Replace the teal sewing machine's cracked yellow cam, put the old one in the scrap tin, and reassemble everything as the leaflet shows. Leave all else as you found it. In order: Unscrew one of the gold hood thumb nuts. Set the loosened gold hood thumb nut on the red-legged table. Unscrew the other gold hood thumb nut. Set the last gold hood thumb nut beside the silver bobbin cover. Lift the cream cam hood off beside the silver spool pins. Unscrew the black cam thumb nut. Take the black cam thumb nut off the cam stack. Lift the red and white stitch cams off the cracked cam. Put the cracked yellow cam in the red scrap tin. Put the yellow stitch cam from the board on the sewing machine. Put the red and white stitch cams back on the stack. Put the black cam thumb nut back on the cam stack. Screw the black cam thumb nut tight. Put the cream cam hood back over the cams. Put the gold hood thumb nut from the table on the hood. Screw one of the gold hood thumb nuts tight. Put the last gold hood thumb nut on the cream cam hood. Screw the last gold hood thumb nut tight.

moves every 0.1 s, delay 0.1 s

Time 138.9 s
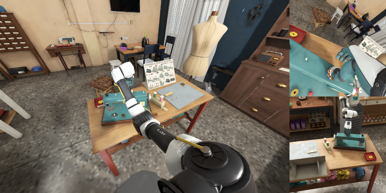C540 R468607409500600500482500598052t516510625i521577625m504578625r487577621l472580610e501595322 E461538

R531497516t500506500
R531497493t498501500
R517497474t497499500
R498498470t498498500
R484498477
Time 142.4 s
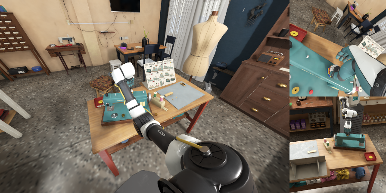C540 R472607403501600500482500598047t520515625i521577625m504578625r487577621l472580610e504601318 E461538

Rt494500500
hold
Rt498500500
R494498501
R486498506
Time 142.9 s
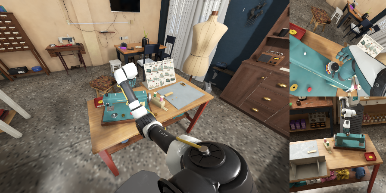C540 R474607402500600500483500598046t516516624i521577625m504578625r487577621l472580610e506602318 E461538

R482498515
R485498524
R501498527t500505500
R523498522t499506500
R533498505t498504499
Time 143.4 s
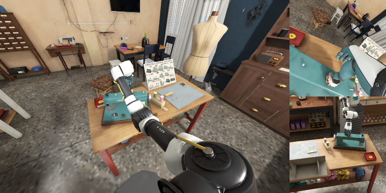C540 R470607413501600499483501598046t517516625i521577625m504578625r487577621l472580610e504593323 E461538

R526498482
R508498470t499499500
R490498473
R479498484
R474499495t503498500
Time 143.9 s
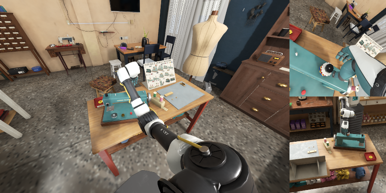C540 R475606405500600501483499598046t511517624i521577625m504578625r487577621l472580610e506601319 E461538

R478499498t506500500
R486498492t513504501
R501497490t518508502
R524498497t507506500
R530498507t500501500
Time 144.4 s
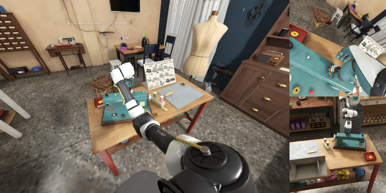C540 R472607403500600500482500598046t518516625i521577625m504578625r487577621l472580610e506602318 E461538

R519498515t496500500
R503498511t495501500
R491498498t498500500
R485498488
R481498488
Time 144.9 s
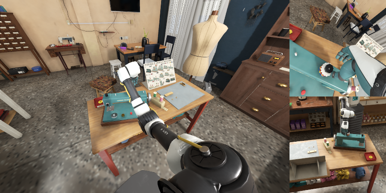C540 R476607406500600500483500598046t511516624i521577625m504578625r487577621l472580610e507601319 E461538

R480498495t505501500
R479498503t508503500
R486499502t507506500
R496498493t506509500
R512498488t501503500
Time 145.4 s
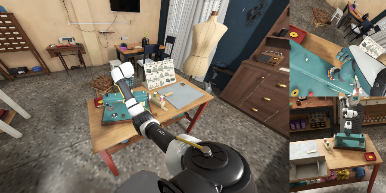C540 R469607405500600500482500598046t517516624i521577625m504578625r487577621l472580610e502599319 E461538

R528497494t498500500
R530497505
R517498515t497499500
R501499512
R491498498
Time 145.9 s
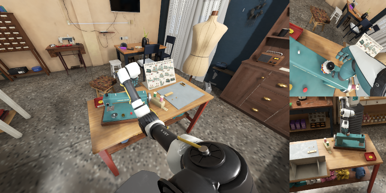C540 R478607406500600500483500598045t515517624i521577625m504578625r487577621l472580610e509601321 E461538

R486498488
R482498488t503500500
R480498493t505501500
R479498498t508503500
R490498498t508505500
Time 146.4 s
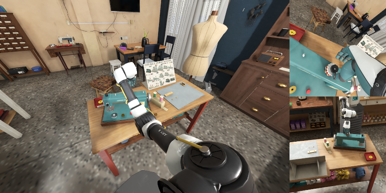C540 R472607404500600500482500598050t511512624i521577625m504578625r487577621l472580610e504600319 E461538

R509498494t504505500
R519498492t499501500
R513498494
Rt497499500
hold
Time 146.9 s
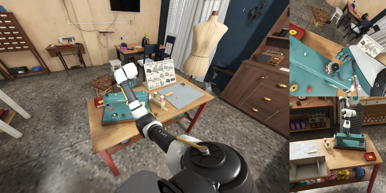C540 R474607402500600500483500598045t516517624i521577625m504578625r487577621l472580610e506602318 E461538

hold
hold
hold
R501498499
R501498499
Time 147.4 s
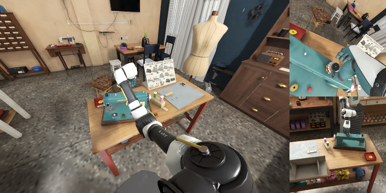C540 R474607402500600500483500598046t515516624i521577625m504578625r487577621l472580610e506602318 E461538

R501498499
hold
hold
hold
R508488500501502502500t500488500i500512500m500512500r500513500l500511499
R519481501501505504500t500484500i500516500m500516500r500516500l500515497
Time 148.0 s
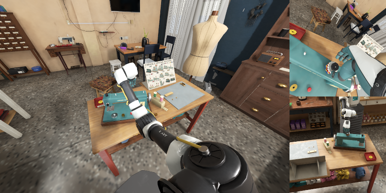C540 R475606403500600500483500599051t515514624i521580625m504580626r487580622l472583610e507602319 E461538

R535486505502507507500r500514500
R546500508503509509500
R546508510503511511500l500503499
R541509510504512512500
R540510511504513513500
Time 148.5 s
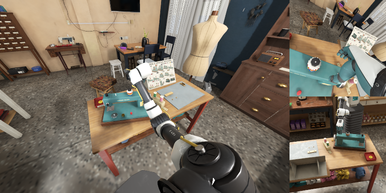C540 R495605408484598507501493600078t515500624i521593625m504594625r487594622l473594607e530606321 E461538

R545513513504514513500
R550514514504514513500
R551514515505514513500
R551514515505514514500
R550515514505514514500
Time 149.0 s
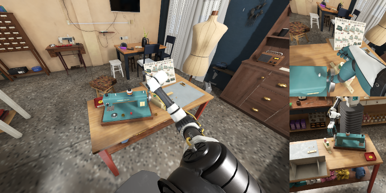C540 R516612415467592519525489596078t515500624i521593625m504594625r487594622l472595607e558605317 E461538

R544514512504514514500
R538513509504514513500
R533517506504514513500
R532525502504514513500
R527536495504513512500
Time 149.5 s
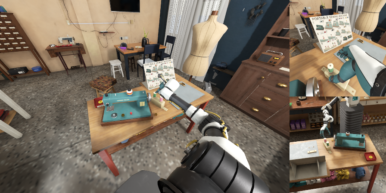C540 R536621422452581535550492586078t515500624i521593625m504594625r487594622l472595607e581595311 E461538

R522546488504513512500
R515549483504513512500
R509546483504513512500
R501538490504509509500
R495529497502506506500
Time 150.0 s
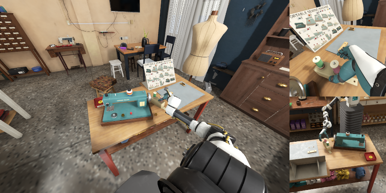C540 R545645416446566553569499572078t515500624i521593625m504594625r487594622l472595607e583606298 E461538

R494515501
hold
hold
hold
R494506504t500506500i500494500m500495500r500495500l500496502
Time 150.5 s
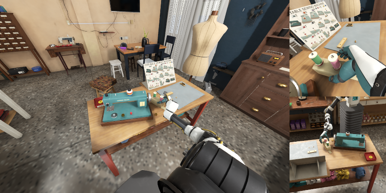C540 R543649417446565554571500571078t515500624i521593625m504594625r487594622l472595607e578610297 E461538

R487514510
R483517513t500506500i500494500m500495500r500495500
R485513512t500505500i500494500m500495500r500495500l500493501
R491507507t500505500i500494500m500495500r500495500
Rt500505500i500494500m500495500r500495500l500494500
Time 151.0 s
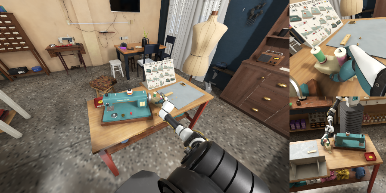C540 R538657422446565554571500571061t515509624i521583625m504586625r488586622l472586609e565617300 E461538

Rt500505500i500495500m500495500r500495500l500502500
Rt500504500i500499500m500495500r500495500
Rt500499500m500495500r500495500
Rt499500500m501500500r500494500
Rt500517498i500492499m500497499r500498500l500499500
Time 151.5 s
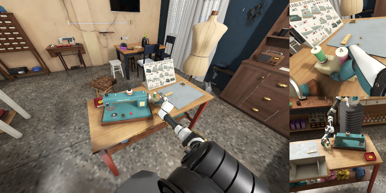C540 R537657422446565554571500571056t515509624i521581625m504580626r487579622l472588609e565617301 E461538

Rt502534493i499483498m500493498r500497499l500498500
Rt503545487i499478496m500488497r500494499
Rt503542488i499478496l500498500
Rt503543487i500475495m501486497l500498500
R500497499t503542487r501493499l500498500
R500491499l500498500
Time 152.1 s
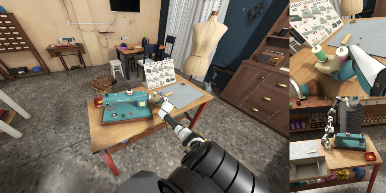C540 R537657422446565554571500571051t516513624i521580625m504580625r487580622l472584609e565617301 E461538

R499483499t503543487r501493499l500498500
R499476499
R499475498l500498500
R499482498
hold
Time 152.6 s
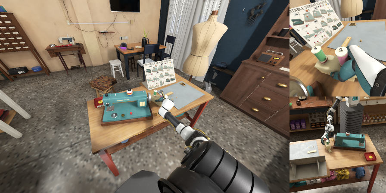C540 R537649422446565554571500571051t516513624i521579625m504580625r488580622l472581609e569614301 E461538

Rl500498500
hold
hold
Rl500498500
hold
R500497499
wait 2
R494482500501495500500
R489466502501491500500
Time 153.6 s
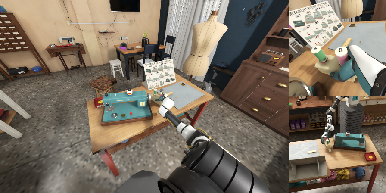C540 R537648422446565554571500571051t516513624i521579625m504579625r488579622l472579609e570613301 E461538

R484451503500488500500
R483446503500487500500
R481442504500485500500t502543487m500487497l501498500
R481443504500485500500
R481442504500484500500
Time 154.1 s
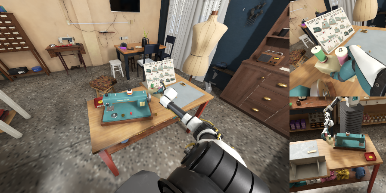C540 R529626424436564542555500583051t516513624i521579625m504579625r488579622l472579609e577603307 E461538

R481443503501484500500
R478445499501483500500
R474450493500483500500
R467455485500484500500
R462461478500486500500
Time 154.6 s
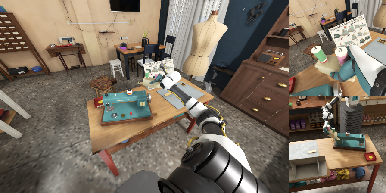C540 R516597423426564520526499597051t516513624i521579625m504579625r488579621l473579609e578589318 E461538

R459469472500486500500
R457475469501485501500
R455484469501484501500
R453493472500484500500
R452505477500485500500
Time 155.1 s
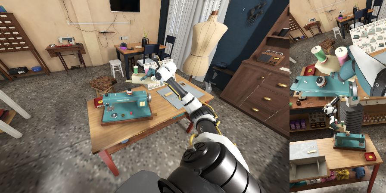C540 R494585409423564501500499600051t516513624i521579625m504579625r488579621l473579609e568593321 E461538

R454514481500487500500
R465517486500490500500
R477515491500493501500
R489515495
R496516497500499500500t501543486l500498500
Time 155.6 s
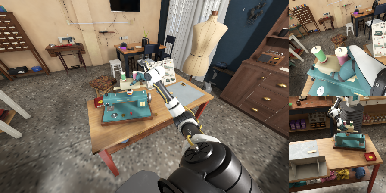C540 R477593401424564486481499598051t516513624i521579625m504579625r488579621l473579609e554603321 E461538

R500516498
R500515498
R499509498
hold
hold
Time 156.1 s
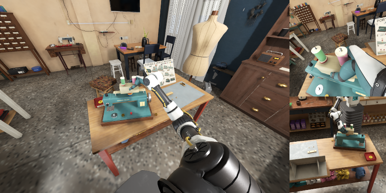C540 R476601401424564486481499598051t516513624i521579625m504579625r488579621l472579609e554605319 E461538

hold
R500500499
R500502499501500501500
R499503498
R499501498
R499499498500499500500
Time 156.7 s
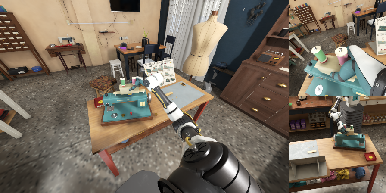C540 R476602401424563487481498598051t516513624i521579625m504579625r488579621l472579609e554606318 E461538

R501498499500498500500
R502498499500499500500
R503498499500501500500
R501499498500503500500
R499498498
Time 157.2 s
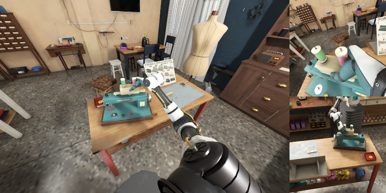C540 R477603401424563486481498598051t516513624i521579625m504579625r488579621l472579609e555606318 E461538

R496498497
R496498498501499500500
R499498499501498500500
R502498499500498500500
R503499499
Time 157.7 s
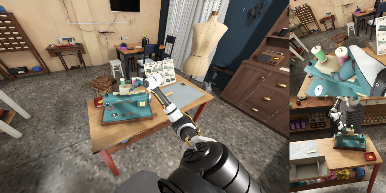C540 R476603401424563486481498598051t516513624i521579625m504579625r488579621l472579609e554606318 E461538

R502500499500501500500
R500500498
R499500498
hold
hold
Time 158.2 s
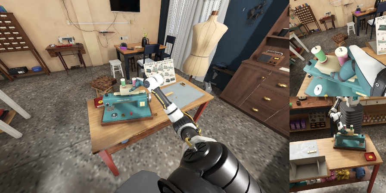C540 R476604401424563487481498598051t516513624i521579625m504579625r488579621l472579609e554607317 E461538

R500498498
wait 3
R500500499
R500503499t500543486m501487497
R500504498
R500503498
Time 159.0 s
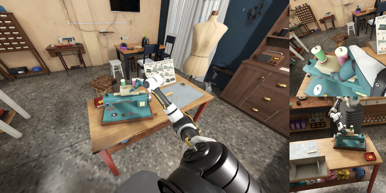C540 R476606401424563487481498598051t515513624i521579625m504579625r488579621l472579609e554607317 E461538

R500503498
R500502499
hold
R499498498
hold
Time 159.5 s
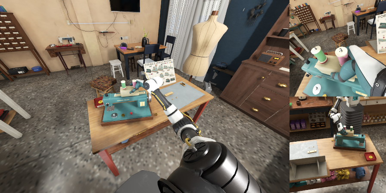C540 R476608401424563487481498598051t515512624i521579625m505579625r488579621l472579609e554608317 E461538

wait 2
R500499498t500523496i499488498m500494499r500497500l500499500
Rt500499500i500499500m500499500r500499500l500499500
Rt500498500i500502500m500502500r500502500l500502500
Rt499496500i500504500m500504500r500505500l500505500
Rt499490499i500510500m500511500r500511500l500510500
Rt500490500i500513500m500512500r500511500l500511499
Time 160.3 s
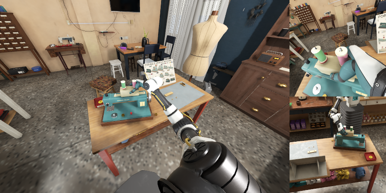C540 R476608401424563487481498598057t515509624i521582625m504582625r488581622l472581609e554608316 E461538

Rt500495500i500507500m500506500r500506500
Ri500501500l500503499
R507492500t500502500
R519481502t500502500
R533474505501500498500t500513500i500489500m500489500r500489500l500486501
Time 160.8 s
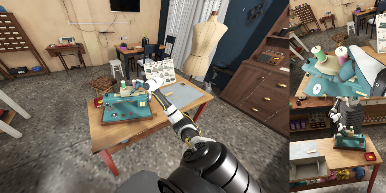C540 R478606401424563487481498598074t515502624i521591625m504591625r488591622l472592608e558605317 E461538

R543474508501500495500t500513500i500488500m500488500r500488500
R548482510501500492500t500512500i500489500m500488500r500489500l500493500
R548493512502500489500t500504500i500499500m500499500l500499500
R545507512502500486500t501517498i500492499m500496499r500496500l500499500
R541516512503501484500t500503500i500497500m500497500
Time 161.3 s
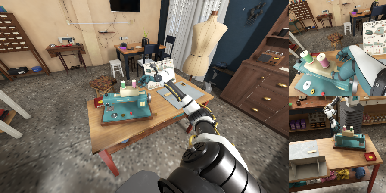C540 R498599406431571488481498598048t515515624i521579626m504578626r488578622l472580609e573592320 E461538

R538525510503501484500t501511498i500492499m500494499l500498500
R537530508503500485500t500494501i500501500m500499500
R535535502502500484500
R529538494502501484500
R522540485503501483500
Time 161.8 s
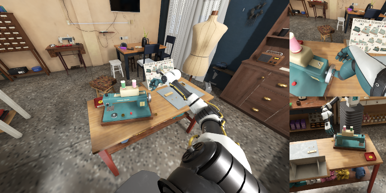C540 R519613411453588492481499598039t515521624i521574625m504575625r488576622l472578609e579588318 E461538

R513540476504500482500
R507541469503500482500
R504541466503501484500
R503542466502501485500
R502542466502500485500
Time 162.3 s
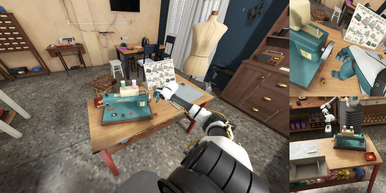C540 R528638398483599498483499598042t515518624i521575625m504575625r488576622l472578609e585596306 E461538

R502538471502500487500
R501531480502500491500
R500521489501500495500
R500510495
hold
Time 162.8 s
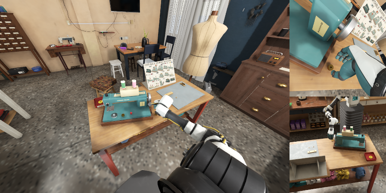C540 R529654388500600501483499598042t515518624i521575625m504575625r488576622l472578609e581608297 E461538

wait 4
R499499500
hold
hold
hold
R499508499
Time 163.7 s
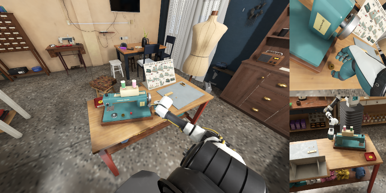C540 R529654388500600500483500598042t515518624i521575625m504575625r488576622l472578609e581609297 E461538

R498517499499501499500
R498519498
R498514499
R499511499
R500509499t500506500i500495500m500495500r500494500l500494500
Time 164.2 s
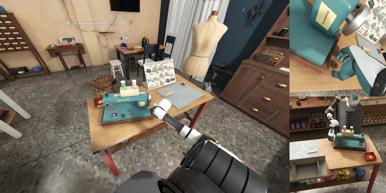C540 R529662388501600499484501599042t515518624i521575625m504575625r488576622l472578609e575615295 E461538

R500505499t500512500i500489500m500489500r500488500l500487500
Rt500512500i500489500m500489500r500488500l500488500
Ri500492500r500496500l500496500
Rt500505499i500498500m500499500r500496500l500496500
Rt501512496i500495498m500498499r500496500
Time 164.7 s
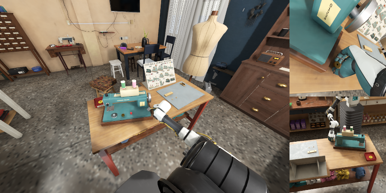C540 R529664388501600499483501599019t515530625i521564625m504565625r488565622l472566609e574615294 E461538

Rt502519493i499492497m500495498
Rt501515495
R499498500i499491498m500493498l500498500
R499492500i500490497
R499486499t500514495m500493497r500499500
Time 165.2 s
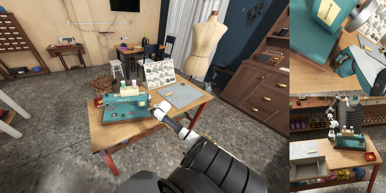C540 R529665388501600499483501599015t516534623i521564625m504565625r488560622l472563609e574615294 E461538

R500480499t500515495i500490497m500492497l500499500
R500480499t501516495
R499486499i499490497
Rt501517494
hold
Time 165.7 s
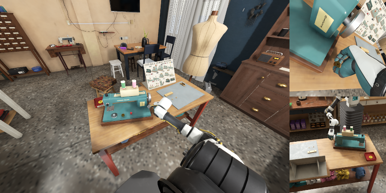C540 R529657388501600499484501599015t516533624i521563625m503564625r488559622l472561609e578611296 E461538

hold
R499484502
R497469505
R495456508
R495451509
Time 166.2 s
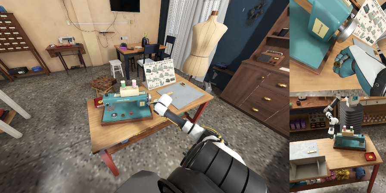C540 R528647390500600500484500599015t516533623i521563625m503564625r488559622l472561609e580606301 E461538

R495447510
R495446510500499500500
R494446509
R493447509t500516495m501492497
R487449511
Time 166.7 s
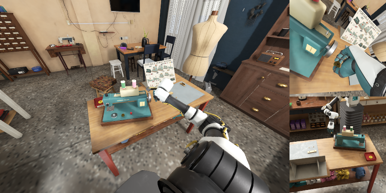C540 R526623395500600500483500598015t516534623i521563625m503564625r488559622l472561609e582596310 E461538

R480453512
R469467513
R460478514501500500500
R454489513
R456495510
